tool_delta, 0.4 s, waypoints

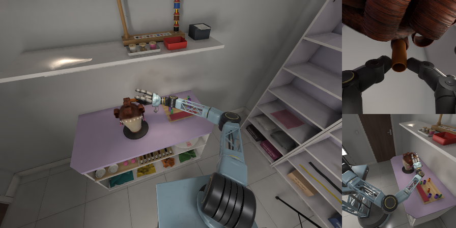R -259 694 776, -99 -12 -6, 13 -93 -34, 22, tips 0 -23 175, 30 96 176, 0 21 178, -30 95 176. Base. Camera 937, 0 74 67, 100 0 0

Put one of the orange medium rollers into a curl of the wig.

R503500510500500500485t500512496i500500500m500480492r500500500 B500500500
